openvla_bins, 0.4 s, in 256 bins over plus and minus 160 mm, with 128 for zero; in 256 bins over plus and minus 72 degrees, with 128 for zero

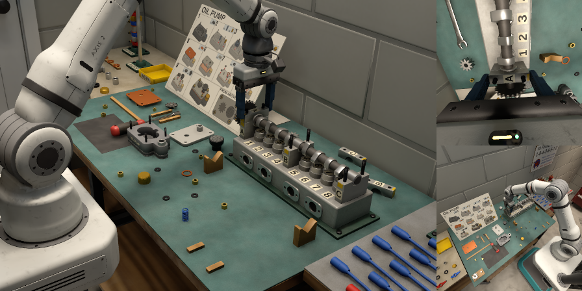R 92 -91 1349, -1 88 48, -82 26 -50, 78. Base. Camera 709, 1 -88 -48

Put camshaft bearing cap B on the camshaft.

129 125 126 128 128 128 201 128 128 128
